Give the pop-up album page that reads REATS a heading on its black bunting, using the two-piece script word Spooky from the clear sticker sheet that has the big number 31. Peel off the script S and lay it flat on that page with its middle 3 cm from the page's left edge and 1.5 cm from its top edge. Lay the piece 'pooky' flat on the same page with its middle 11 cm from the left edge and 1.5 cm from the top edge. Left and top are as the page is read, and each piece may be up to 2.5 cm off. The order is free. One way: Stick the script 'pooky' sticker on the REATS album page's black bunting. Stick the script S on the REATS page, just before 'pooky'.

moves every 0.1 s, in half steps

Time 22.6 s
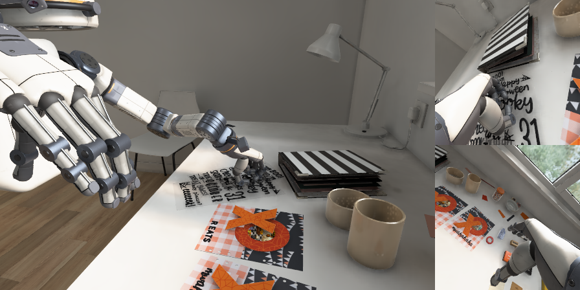C520 R465529309501600500597499475096t515488623i521606624m504606625r487607622l472604602e391512278 L521594419503600502415503448005t518468606i518439608m506456567r490459560l479460555e456558459

L500480500496500509500t500498499i501504498m500500501
L500490500
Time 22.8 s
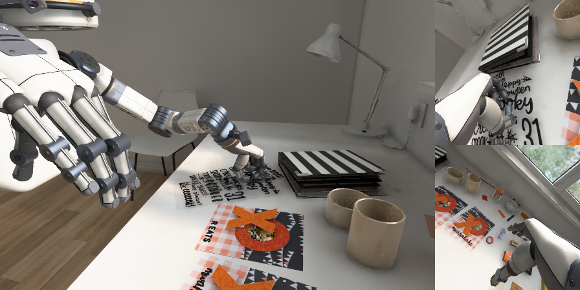C520 R465529309501600500597499475096t515488623i521606624m504606625r487607622l472604602e391512278 L521592419500600500414500448005t518468606i518439608m506456568r490459560l479459555e457557459

hold
hold
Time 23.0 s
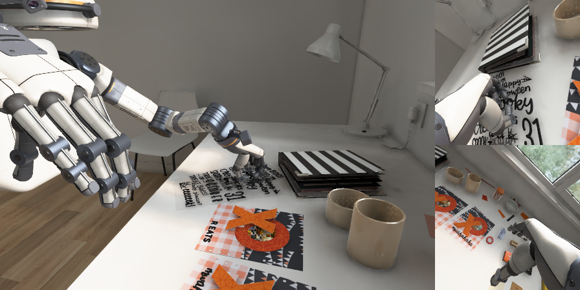C520 R465529309501600500597499475096t515488623i521606624m504606625r487607622l472604602e391512278 L521592419500600500414500448005t518468606i518440608m506456568r490459560l479459555e457557459

L504494489
L507488476498504500500
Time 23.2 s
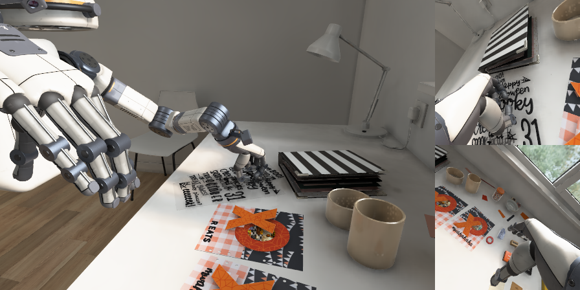C520 R465529309501600500597499475096t515488623i521606624m504606625r487607622l472604602e391512278 L521591418500600500414500448005t518468606i518440608m506456568r490459560l479459555e457557458

L511488457500508500500
L517488439500512500500
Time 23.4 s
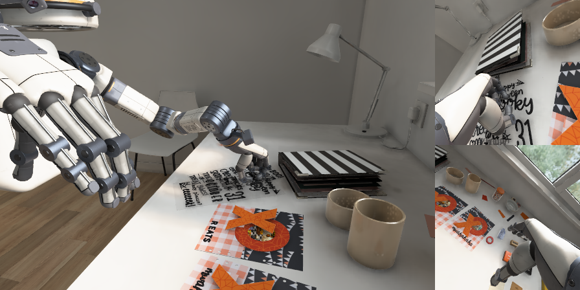C520 R465529309501600500597499475096t515488623i521606624m504606625r487607622l472604602e391512278 L523590412500600500412500452005t518468606i518440608m506456568r490459560l479459555e459557455

L523492425500514500500
L524494413500516500500
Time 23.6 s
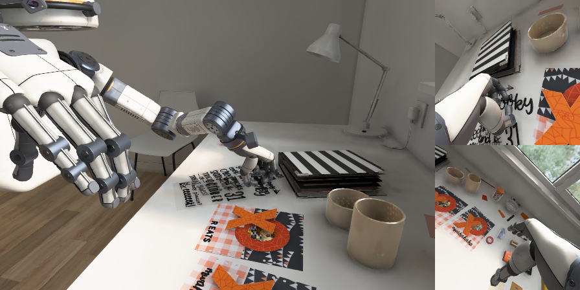C520 R465529309501600500597499475096t515488623i521606624m504606625r487607622l472604602e391512278 L525589403500600500410500457005t518468606i518440608m506456568r490459560l479459555e462556448

L525496409500518500500
L527498406500518498500
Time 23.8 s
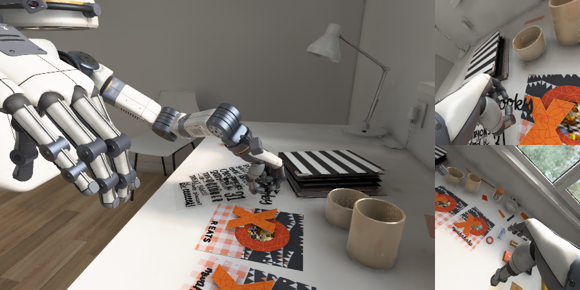C520 R465529309501600500597499475096t515488623i521606624m504606625r487607622l472604602e391512278 L527588395499600501408500462005t518468606i518440608m506456568r490459560l479459555e464554440

L525500411498516498500e518474433
L525504407498518500500
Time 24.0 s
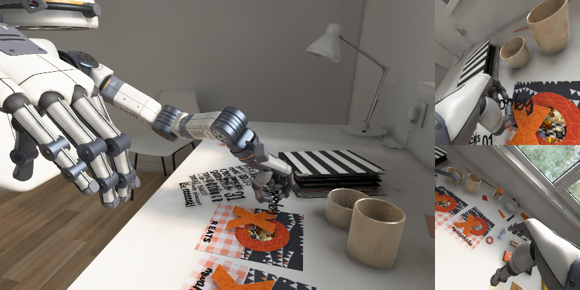C520 R465529309501600500597499475096t515488623i521606624m504606625r487607622l472604602e391511278 L531588383500600500405500469005t518468606i518440608m506456568r490459560l479459555e466551432

L525508409500518500500m500500499
L525510409500516498500t500497499l500500499
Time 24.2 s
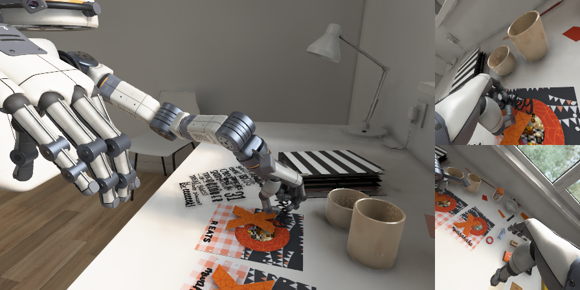C520 R465529309501600500597499475096t515488623i521606624m504606625r487607622l472604602e391511278 L533589373499600501403500476005t518468606i518440608m506456568r490459560l479459555e467548423

L524514421498514498500i501505498m500499498r500500499
L519518437498512500500m500499498r500499498l500500498e498458433
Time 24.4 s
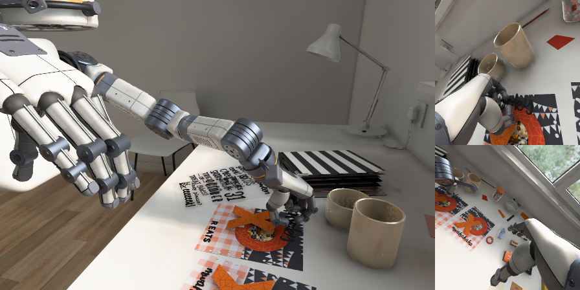C520 R465529309501600500597499475096t515488623i521606624m504606625r487607622l472604602e391511278 L536591364499600500402499481005t518468607i518440608m506456567r490459559l479459554e467544414

L513522456500508498500t500496498e498462451
L509520476500504498500m500500499l500499499e496474470
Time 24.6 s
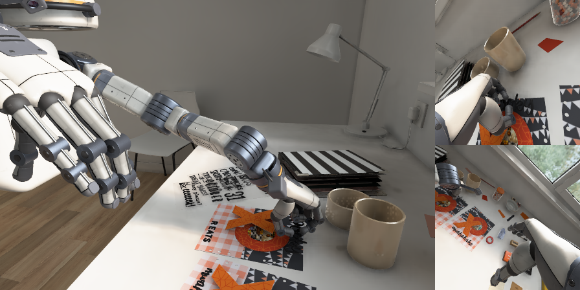C520 R465529309501600500597499475096t515488623i521606624m504606625r487607622l472604602e391512278 L537594360500600501401500484006t518468607i519440608m506455566r490458558l478459553e467539408

L504512491m500500499r500500499e497490486
Le497500497
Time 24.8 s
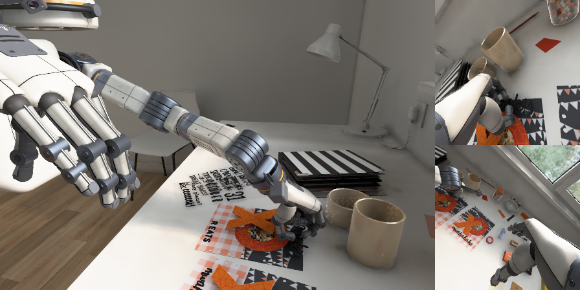C520 R465529309501600500597499475096t515488623i521606624m504606625r487607622l472604602e391512278 L537594360500600500401500484006t518468607i519440608m506455565r490458558l478459553e466538406

hold
hold
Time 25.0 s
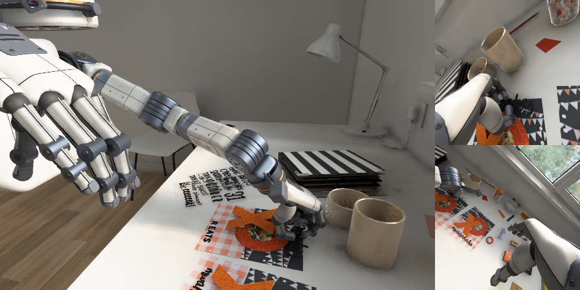C520 R465529309501600500597499475096t515488623i521606624m504606625r487607622l472604602e391511278 L537594360500600500401500484006t518468607i519440608m506455565r490458558l478459553e466538406

L500502500
L500504500
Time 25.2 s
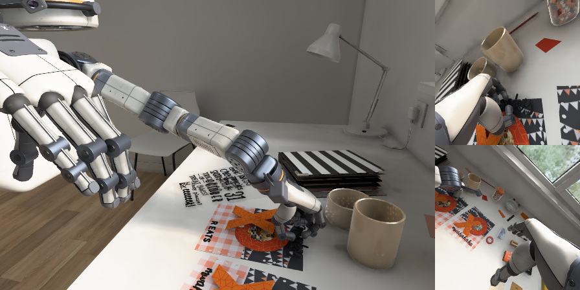C520 R465529309501600500597499475096t515488623i521606624m504606625r487607622l472604602e391512278 L537595360500600500401500484006t518468607i519440608m506455565r490458558l478459553e466538406

L500508500
L498510502
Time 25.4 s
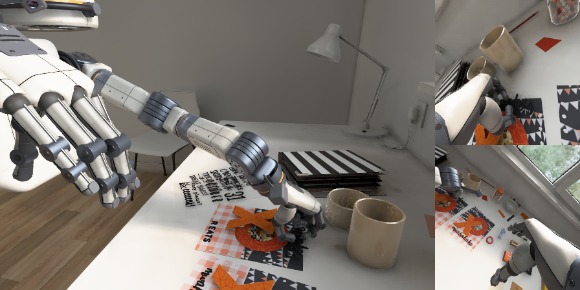C520 R465529309501600500597499475096t515488623i521606624m504606625r487607622l472604602e391512278 L537595360500600500401500484006t518468607i519440608m506455565r490458558l478459553e466538406

L498508500e503498505
L500508500e502494502
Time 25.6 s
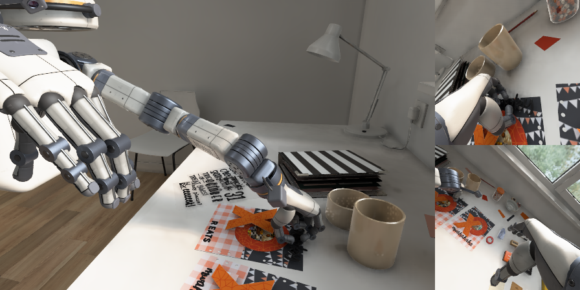C520 R465529309501600500597499475096t515488623i521606624m504606625r487607622l472604602e391512278 L537596360500600500401500484006t518468607i519440608m506455565r490458558l478459553e466538406

L502508502e500494498
L500508500e500498498
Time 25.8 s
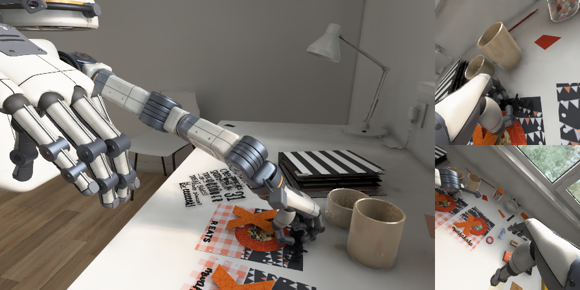C520 R465529309501600500597499475096t515488623i521606624m504606625r487607622l472604602e391512278 L537597360500600500401500484006t518468607i519440608m506455565r490458558l478459553e466538406

L500506500e500498498
L500506500e498496498
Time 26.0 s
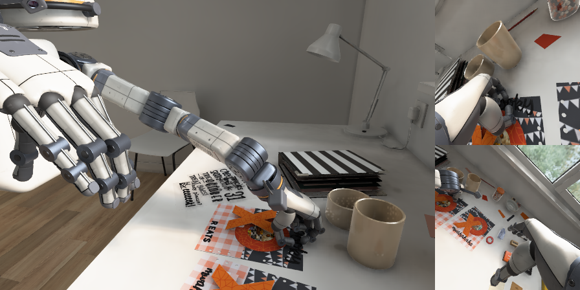C520 R465529309501600500597499475096t515488623i521606624m504606625r487607622l472604602e391512278 L537598360500600500401500484006t518468607i519440608m506455565r490458558l478459553e466537406

L500506500
L500500500
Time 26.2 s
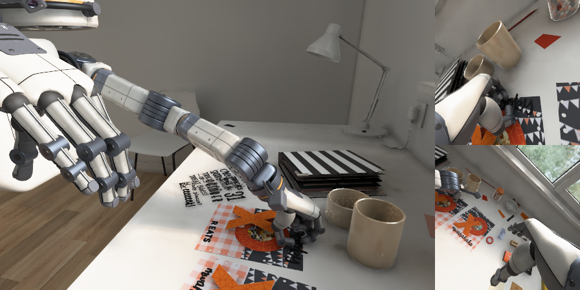C520 R465529309501600500597499475096t515488623i521606624m504606625r487607622l472604602e391511278 L537598360500600500401500484006t517468607i519440608m506455565r490458558l478459553e466537405

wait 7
L500502500
hold
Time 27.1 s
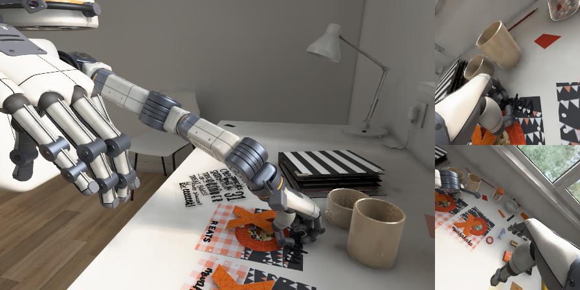C520 R465529309501600500597499475096t515488623i521606624m504606625r487607622l472604602e391512278 L537598360500600500401500484006t517468607i519440608m506455565r490458558l478459553e466537405

hold
L500500500t500498499i500502499
L502498500t500500501i500501500
L502496502t500502500i500498500
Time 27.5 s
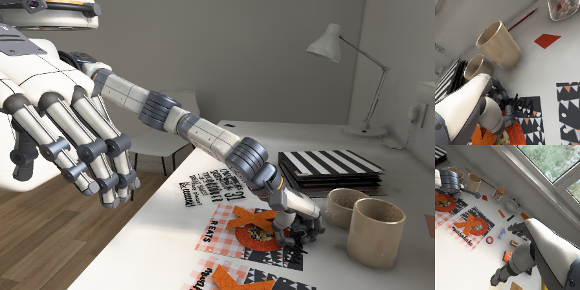C520 R465529309501600500597499475096t515488623i521606624m504606625r487607622l472604602e391512278 L537598360500600500401500484006t517468607i518440608m506455565r490458558l478459553e466537405

L502496500t500505501i500496500e503490505
L502496500t500503500i499495500m500500501r500500501l500501501
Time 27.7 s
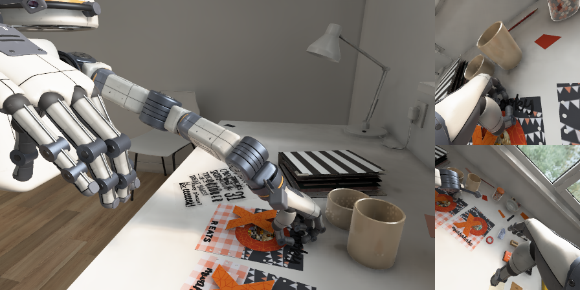C520 R465529309501600500597499475096t515488623i521606624m504606625r487607622l472604602e391512278 L537598360500600500401500484009t517470607i518438608m506455565r490458558l478459553e467536406

L500494500t500501500m500501505r500500503l501502503
L492494500499498504500t500499499m500501507r500501504l500501502
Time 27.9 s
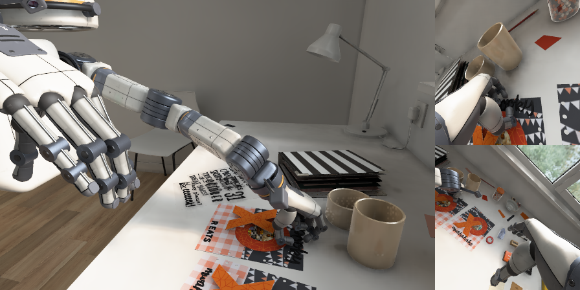C520 R465529309501600500597499475096t515488623i521606624m504606625r487607622l472604602e391512278 L537597360500600500401500484011t517472607i518435608m506456567r490458559l478460554e467535406

L487496499497498507500m500500506r500500504l500500502
L485498497498500509500t500500499m500500504r500500503l500500502e506494509
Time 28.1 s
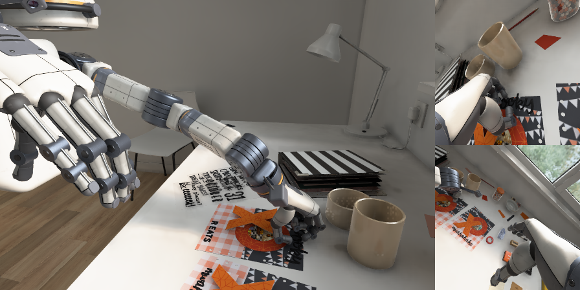C520 R465529309501600500597499475096t515488623i521606624m504606625r487607622l472604602e391512278 L536597360497600499401497483010t517471607i517435608m506456571r490459562l478460555e468535407

L485504497498502509500r500500502e508492507
L492506500m500500502r500500502l500500502
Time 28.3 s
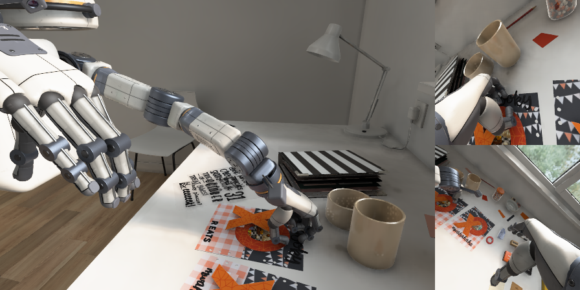C520 R465529309501600500597499475096t515488623i521606624m504606625r487607622l472604602e391512278 L534597359494600499402494484010t518471606i517435608m506457573r490458563l478460556e468534408

L496510499500500502500
Lr500500502l500500502
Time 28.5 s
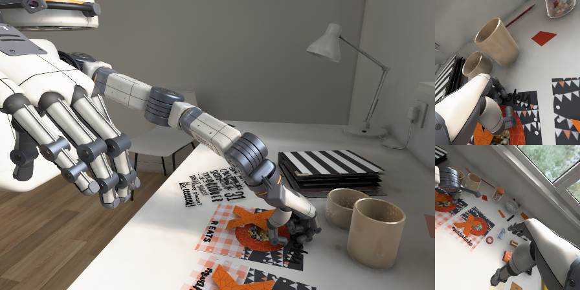C520 R465529309501600500597499475096t515488623i521606624m504606625r487607622l472604602e391512278 L534598359494600499402493484010t518471606i518435608m506456574r490458564l478460557e468535408

Lr500501501
L500504500
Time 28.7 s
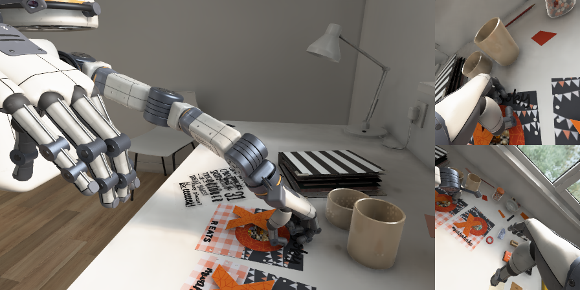C520 R465529309501600500597499475096t515488623i521606624m504606625r487607622l472604602e391512278 L534598359494600499402493484010t518471606i518435608m506456574r490459565l478460559e468535407

Lr500501501l501501501
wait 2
L497488505t499505500i499494500
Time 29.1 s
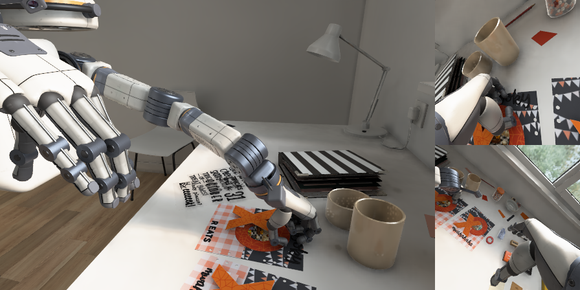C520 R465529309501600500597499475096t515488623i521606624m504606625r487607622l472604602e391512278 L534598359494600499402494484010t518471606i518435608m506456574r490460566l479461560e468535407

L495474513500498500500i499493500
L494466536500494500500i500496499
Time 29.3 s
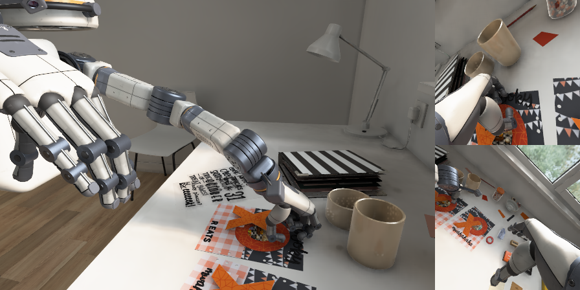C520 R465529309501600500597499475096t515488623i521606624m504606625r487607622l472604602e391512278 L533595360494600499402494483016t517475606i517430608m506456574r490460566l479461560e470534411

L487466560500490500500e527494588
L481472584500488498500i500501500e525494607
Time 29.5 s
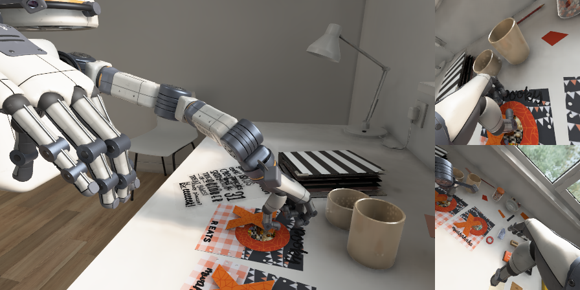C520 R465529309501600500597499475096t515488623i521606624m504606625r487607622l472604602e391512278 L532591367494600499402494480018t517476606i517429607m506456574r490460566l479461560e473534420

L478480597502486498500
L477486601502486500500
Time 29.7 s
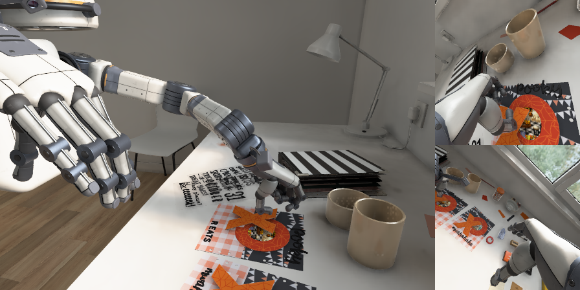C520 R465529309501600500597499475096t515488623i521606624m504606625r487607622l472604602e391512278 L530589377496600499403495474018t517476606i517430607m506456574r490460566l479461560e475534433

L475492602502486500500
L476498606502484498500
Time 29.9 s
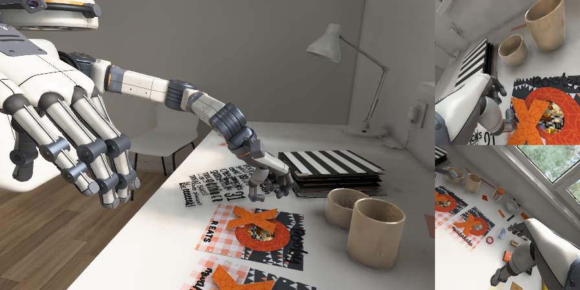C520 R465529309501600500597499475096t515488623i521606624m504606625r487607622l472604602e391512278 L527588389496600499405496469018t517476606i517430607m506456574r490460566l479461560e474534444

L476502604502484498500e481496590
L476504604500484500500
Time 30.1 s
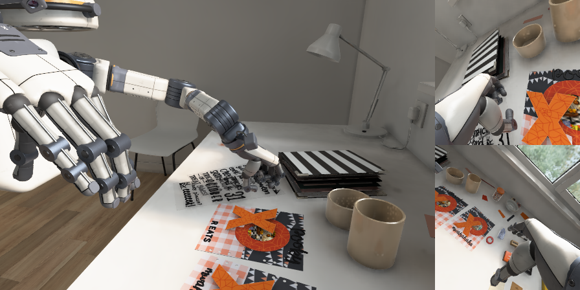C520 R465529309501600500597499475096t515488623i521606624m504606625r487607622l472604602e391512278 L525588397498600499406497465018t517476606i517430607m506456574r490460566l479461560e472534454

L476508604500484500500
L476512604502484498500
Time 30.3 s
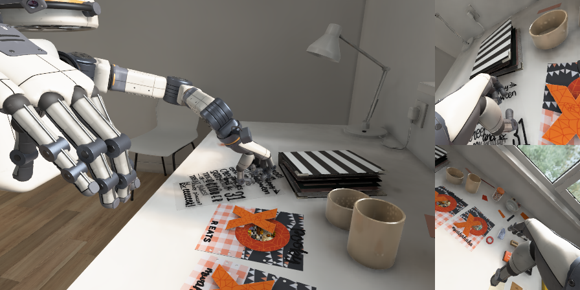C520 R465529309501600500597499475096t515488623i521606624m504606625r487607622l472604602e391512278 L522589412498600499409498458018t517476606i517430607m506456574r490460566l479461560e468534464

L478514597502486498500
L480516588502488498500
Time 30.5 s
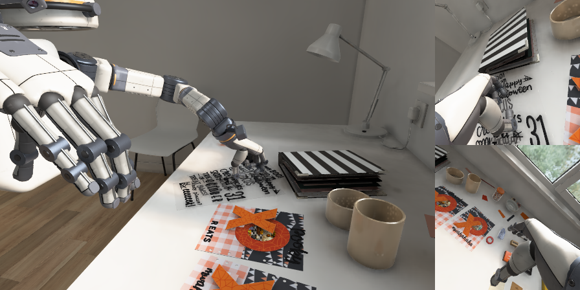C520 R465529309501600500597499475096t515488623i521606624m504606625r487607622l472604602e391512278 L519590423499600499412499453018t517476606i517430607m506456574r490460566l479461560e464533472

L483518573502490500500
L489520552502492500500
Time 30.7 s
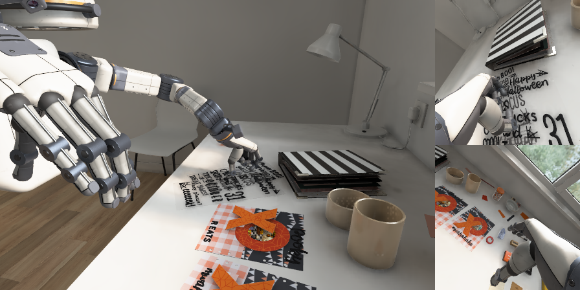C520 R465529309501600500597499475096t515488623i521606624m504606625r487607622l472604602e391512278 L518592431500600499414500450018t517476606i517430607m506456574r490460566l479461560e460533477

L495520532
L497512513500498500500
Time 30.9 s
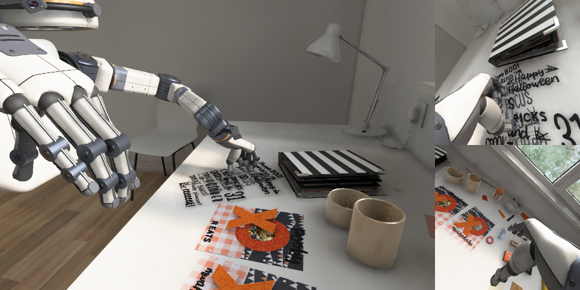C520 R465529309501600500597499475096t515488623i521606624m504606625r487607622l472604602e391512278 L517595435500600500415500448018t517476606i517430607m506456574r490460566l479461560e458533479

L499504504
hold
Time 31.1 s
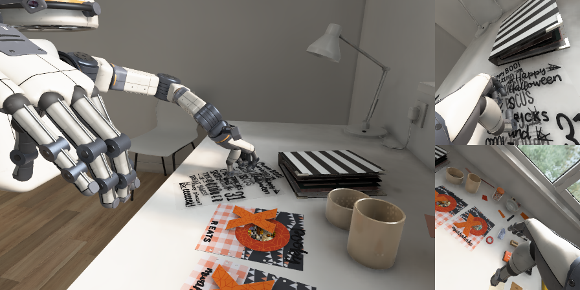C520 R465529309501600500597499475096t515488623i521606624m504606625r487607622l472604602e391512278 L517595435500600499415500448018t517476606i517430607m506456574r490460566l479461560e458533479

hold
L500502500e505492497
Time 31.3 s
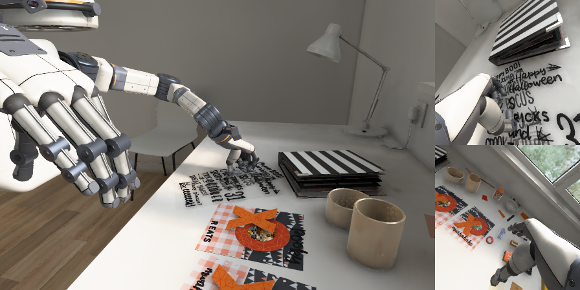C520 R465529309501600500597499475096t515488623i521606624m504606625r487607622l472604602e391512278 L517595435500600499415500448018t517476606i517430607m506456574r490460566l479461560e458533479

L500504498e504492499
L500506498e502502498
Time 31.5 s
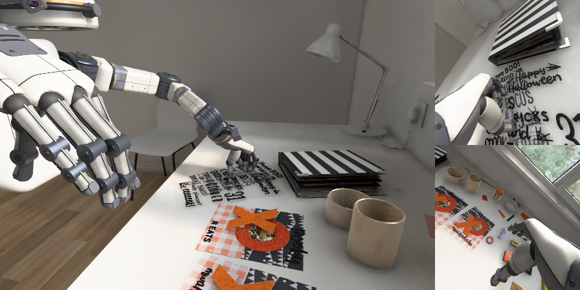C520 R465529309501600500597499475096t515488623i521606624m504606625r487607622l472604602e391512278 L517595435500600500415500448018t517476606i517430607m506456574r490460566l479461560e458532479

L500508498
L500508498
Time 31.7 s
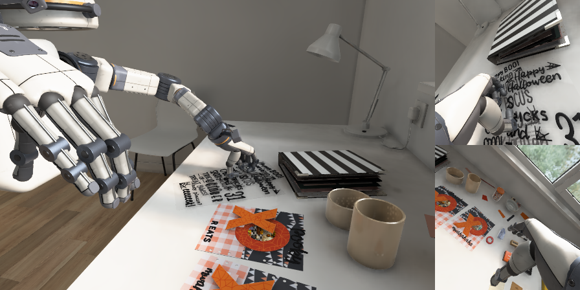C520 R465529309501600500597499475096t515488623i521606624m504606625r487607622l472604602e391512278 L517597435500600500415500448018t517476606i517430607m506456574r490460566l479461560e458533479

L502508498
L500508500
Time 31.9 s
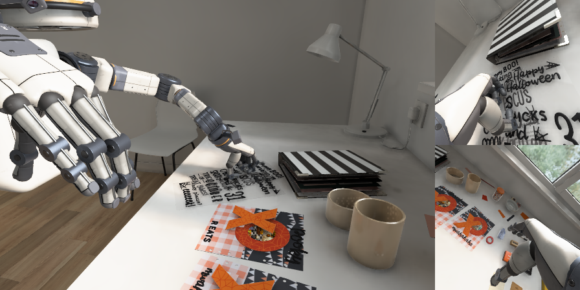C520 R465529309501600500597499475096t515488623i521606624m504606625r487607622l472604602e391512278 L517597435500600499415500448018t517476606i517430607m506456574r490460566l479461560e458533479

L500506500
L500506500
